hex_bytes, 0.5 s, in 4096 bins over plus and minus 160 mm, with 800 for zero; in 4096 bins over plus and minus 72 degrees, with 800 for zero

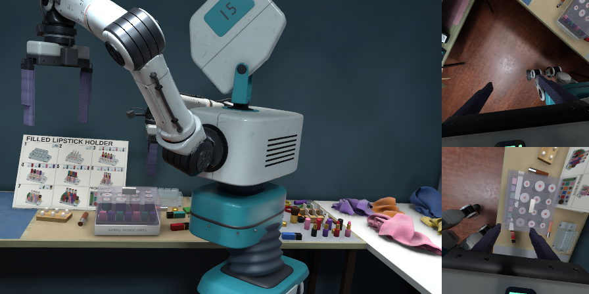R -216 379 1486, -1 100 1, -23 -2 97, 80. L -357 148 964, 0 100 0, 56 0 83, 128. Base. Camera 1390, 2 18 98, 100 -9 0

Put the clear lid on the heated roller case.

7FA7F3821800800800605800800800800800800000800800800
